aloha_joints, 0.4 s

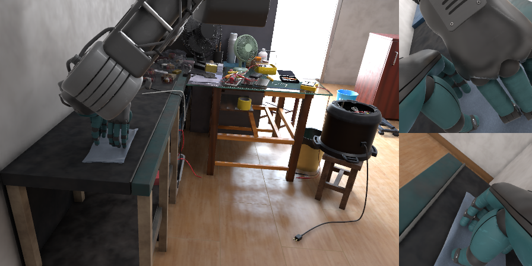R joints 33 36 -85 105 53 -42 -26, 289 6 648, 0 -1 -100, -3 100 -1, 37, tips 15 21 124, 21 73 126, 4 73 125, -12 74 121. L joints 36 33 -79 95 65 -42 -37, 370 3 651, 0 -1 -100, -3 100 -1, 37, tips 15 -21 124, 21 -73 125, 4 -73 125, -13 -73 122. Torso joints 312. Base. Camera 57 886 1097, -1 -91 -42, -100 -2 6
[0.628, 0.576, -1.371, 1.661, 1.141, -0.741, -0.641, 0.39, 0.015, -0.021, 0.124, 0.021, -0.073, 0.125, 0.004, -0.073, 0.125, -0.013, -0.073, 0.122, 0.582, 0.627, -1.476, 1.838, 0.933, -0.730, -0.454, 0.39, 0.015, 0.021, 0.124, 0.021, 0.073, 0.126, 0.004, 0.073, 0.125, -0.012, 0.074, 0.121, 0.312, 0.000, 0.000, 0.000]

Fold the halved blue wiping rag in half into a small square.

[0.616, 0.563, -1.375, 1.624, 1.147, -0.721, -0.669, 0.39, 0.015, -0.021, 0.124, 0.021, -0.073, 0.125, 0.004, -0.073, 0.126, -0.013, -0.074, 0.121, 0.572, 0.615, -1.483, 1.802, 0.936, -0.705, -0.476, 0.39, 0.015, 0.020, 0.124, 0.021, 0.073, 0.126, 0.004, 0.073, 0.125, -0.013, 0.073, 0.122, 0.312, 0.000, 0.000, 0.000]
